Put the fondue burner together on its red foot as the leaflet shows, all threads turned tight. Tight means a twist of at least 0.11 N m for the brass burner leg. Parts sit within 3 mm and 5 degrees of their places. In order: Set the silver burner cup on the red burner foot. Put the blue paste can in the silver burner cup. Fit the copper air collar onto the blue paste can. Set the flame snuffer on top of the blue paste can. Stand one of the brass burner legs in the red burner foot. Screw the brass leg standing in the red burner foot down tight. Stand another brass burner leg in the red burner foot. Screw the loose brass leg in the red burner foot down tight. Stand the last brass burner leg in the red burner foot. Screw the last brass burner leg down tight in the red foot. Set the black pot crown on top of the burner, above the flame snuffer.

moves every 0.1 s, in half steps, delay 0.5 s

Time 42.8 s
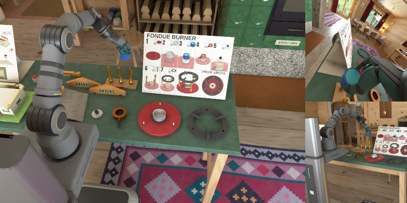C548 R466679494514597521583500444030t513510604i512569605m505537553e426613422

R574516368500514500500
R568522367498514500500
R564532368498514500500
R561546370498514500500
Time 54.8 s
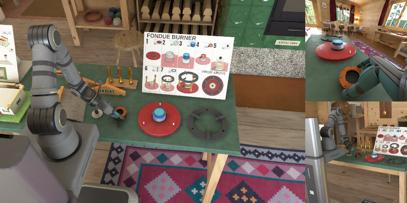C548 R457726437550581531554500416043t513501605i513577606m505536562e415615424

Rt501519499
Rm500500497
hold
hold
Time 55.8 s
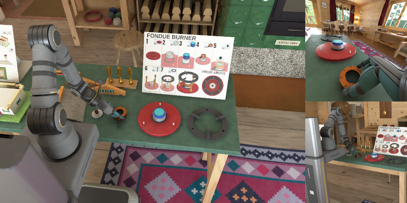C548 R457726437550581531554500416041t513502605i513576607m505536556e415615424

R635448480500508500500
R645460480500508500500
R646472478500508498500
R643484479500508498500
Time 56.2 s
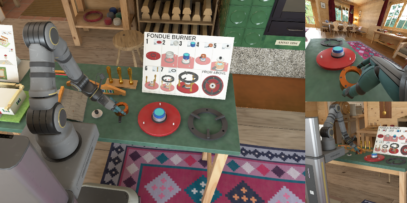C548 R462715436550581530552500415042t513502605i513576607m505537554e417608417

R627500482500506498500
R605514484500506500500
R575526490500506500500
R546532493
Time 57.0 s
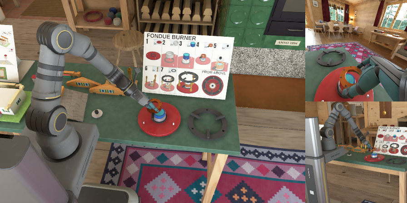C548 R500706430552581526545500411042t513502605i513576607m505537553e431605411

R502504502
hold
hold
hold
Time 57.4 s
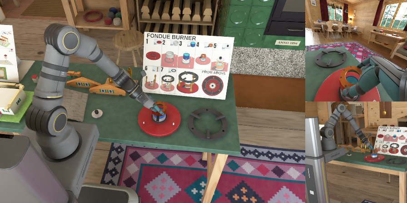C548 R504709430553581525544500410042t513502605i513576607m505537553e434609414

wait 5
R502506502
R502510502
R502514502500498500500
R502516502
R502518502498498500500
R502518502
R502518502e486504511
R502518502
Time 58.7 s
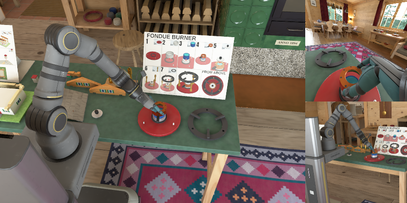C548 R504710430553581525544500410042t513502605i513576607m505537553e435609415

R502520502
R502518502
R502520500
R502518500
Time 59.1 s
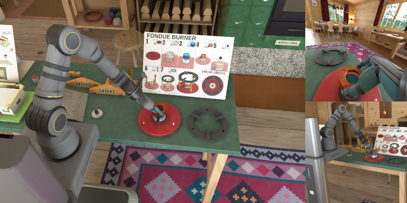C548 R504712430553581526545499410042t513502605i513576607m505537553e435611416

R502518502
R502518502
R502516502
hold
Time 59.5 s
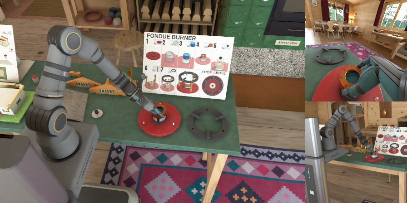C548 R504714430553581525545499411042t513502605i513576607m505537553e435613418

hold
hold
hold
hold
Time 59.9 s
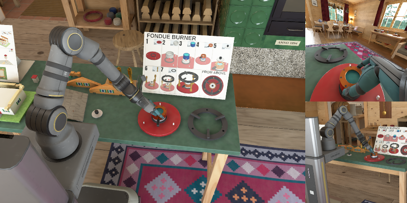C548 R504717430553581525545499410042t513502605i513576607m505537553e435614420

Rt500510500i501491500
Rt499500500i500499500
Rt500499500i500501500
Rt500499500i500501500
Rt500498500i500501500
Ri500501500
Ri500502500
Ri500501500
Rt500497500i500502500m500499504
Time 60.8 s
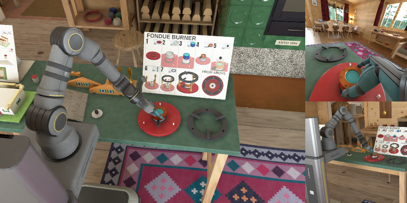C548 R504718430553581525545499410046t513499605i513579606m505537553e435615420

Ri500502500m500499506
Rt500497500i500502499m500499506
Ri500502499m500500505
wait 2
R494482499i500504499
R482460499500498502500t500501500i500505499m500500501
R459436512500496502500t500506501i500498500
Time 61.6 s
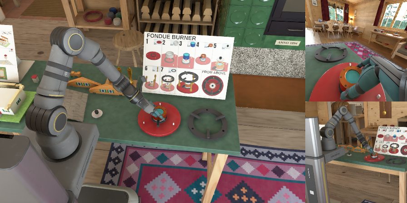C548 R504718430553581525545499410051t513495605i513582606m505536558e435615420

R438428528500492502500t500509502i500493502m500500498
R422438560500492500500t500503500i500498500m500500501
R410456582500492500500i500499499m500500501
R397476589500492500500i500502498
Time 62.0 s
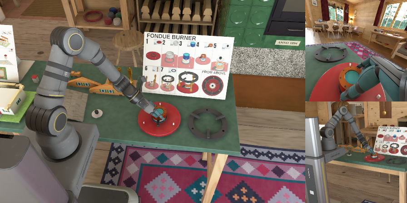C548 R504717430553581525545499410052t513495605i513581606m505536561e435615420

R383490579500490500500t500503499i500498499
R368498554500490500500t500502499i500498499
R359506529500490500500t500505500i500495500
R354512501500492502500i500495500
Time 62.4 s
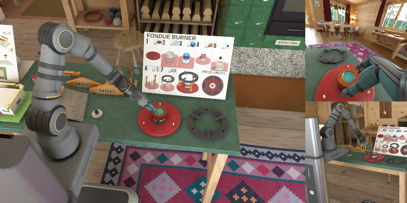C548 R496707433551581527547500412043t513501606i513577607m505536561e430606413

R354518483500492502500t500504500i500494500
R355520467500494502500i500495500
R360524458500494500500t500505500i500495500
R363528453t500503500i500496500
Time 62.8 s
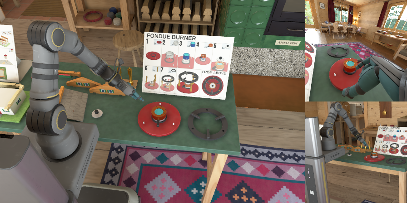C548 R479704446550581530552499414042t513502605i513576605m505536562e423604412

R369532454500494500500t500505500i500495500
R386534459500494502500i500496500
R406538467500494502500t500504500i500496500
R437538477500494502500t500504500
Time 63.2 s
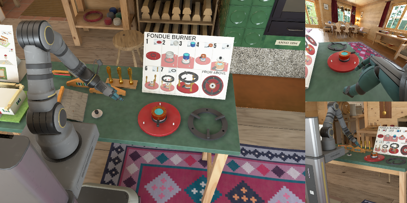C548 R456705445549581532556500417034t513506605i513570605m505536562e416603410

R463536489t500504500
R485526497t500505499i500495499
Rt500501500i499500500
R500510500t500501500i500501500
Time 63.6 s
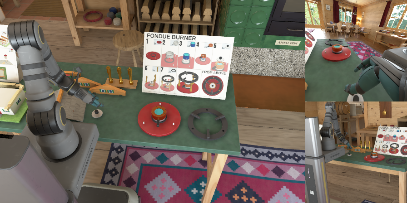C548 R435709438548581534558500419027t513511605i513564605m505536562e409603410

R502506500500498500500
Ri500501500
hold
R502502502
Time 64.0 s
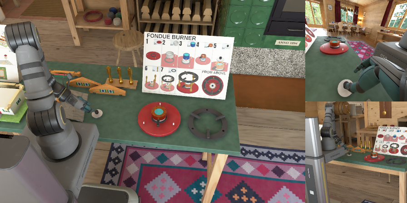C548 R427714436547581536560501420020t513516604i513561605m505536562e405606413

hold
hold
hold
hold
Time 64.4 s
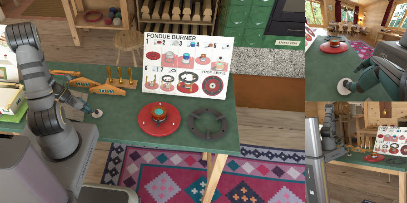C548 R426715436547581536561501420020t513517604i513562605m505536562e405606414

R509518506
R514534510498502500500
R521548514
R521552514
R521548512
R516540509e479532526
R511526506e481522516
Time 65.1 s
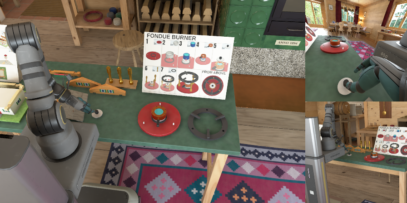C548 R427716436546581536561501421020t513517604i513562605m505536562e405607414

hold
hold
R504504501
hold
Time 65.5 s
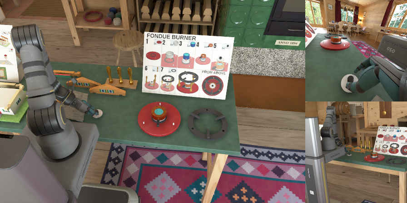C548 R429723438547581535560500420020t513517604i513562605m505536562e404612420

hold
Rt500505500i500496500
hold
Rt499505500i500496500
Rt499504500i500496500
Rt500504500i500496500
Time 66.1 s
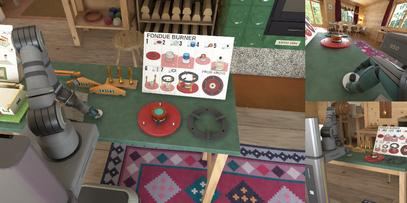C548 R430726439547581535560500420020t513517604i513562605m505536562e403614422

Rt500504500i500496500
Rt500504500i500496500
Rt500504500i500496500
Rt500499500i500495500
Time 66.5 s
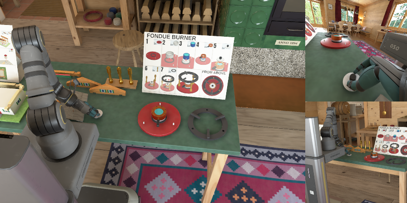C548 R430726439547581535560500420013t513522604i513558605m505536562e403614422

Rt500503499i500497499
Rt500508498i501493498m500500498
Rt501513496i502491496m500500497
hold
Ri501490497m500500497
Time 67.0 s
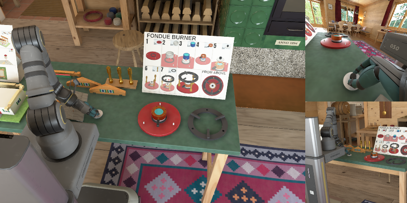C548 R430726439547581535560500420007t513526605i513553606m505536562e403614422

Rm500500497
hold
Ri502489497m500500497
hold
hold
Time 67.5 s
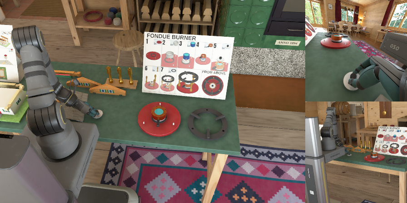C548 R430726439547581535560500420005t513527604i513552605m505536560e403614422

R504482501m500500498
R509460502500502500500
R527434503500504500500
R552420506500506500500m500501499
R585426510500508500500
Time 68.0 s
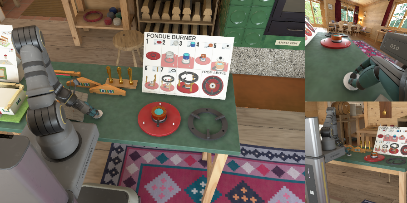C548 R430726439547581535560500420005t513527604i513552605m506537556e403614422

R612440513500508500500
R629454516500508500500
R638462516500508500500
R643466511
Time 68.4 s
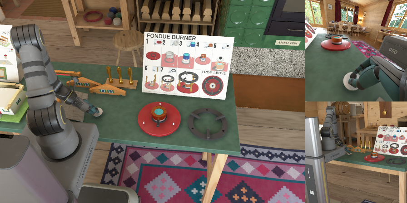C548 R431721439547581535560500420005t513527604i513552605m506537554e404611419

R644470507500506498500
R644474499502508498500
R644478489502508498500
R642484477502508500500
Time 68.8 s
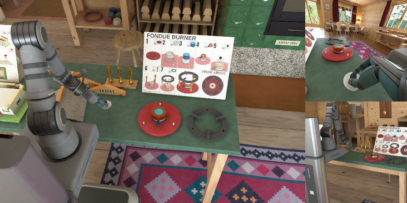C548 R445710441548581533556500417005t513527604i513552605m506538553e412604412

R640490465500508500500
R634498456500508500500
R625508452
R607518453500506500500
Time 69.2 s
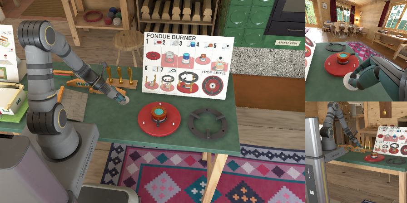C548 R467705442549581531553500415005t513528604i513552605m506538553e419602409

R588526459500506500500
R560530472
R537532483500504498500
R519524494
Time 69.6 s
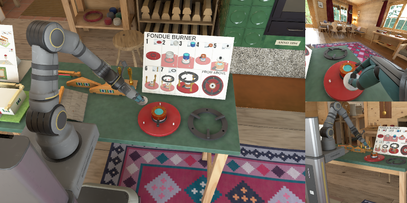C548 R488703438550581529549500413005t513528604i513552605m506538553e426603409

hold
hold
hold
R502504500
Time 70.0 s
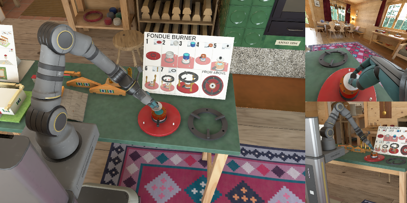C548 R503705431551581527547500412005t513528604i513552605m506538553e432606412

hold
hold
hold
hold
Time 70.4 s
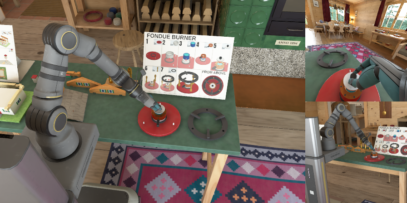C548 R505708430552581527546500411005t513528604i513552605m506538553e434608414

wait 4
R502506502
R502510502
R503514504
R503516504t502510497
R503516504
R504516501
R504518501
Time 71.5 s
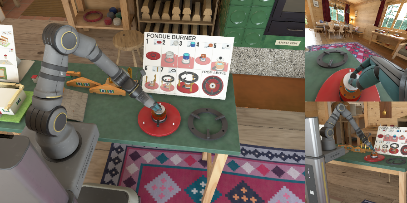C548 R505708430552581527546500411005t513528604i513552605m506538553e434608414

R504518501
R502516502
hold
hold
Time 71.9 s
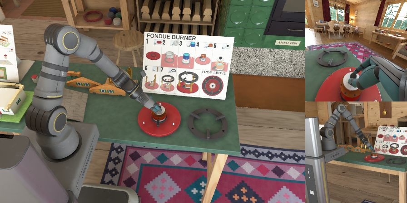C548 R505710430552581527546500411005t514527604i513552605m506538553e434609415

hold
Rt501508498i501491497
Rt500503499i500497499
Rt500499500i500501500
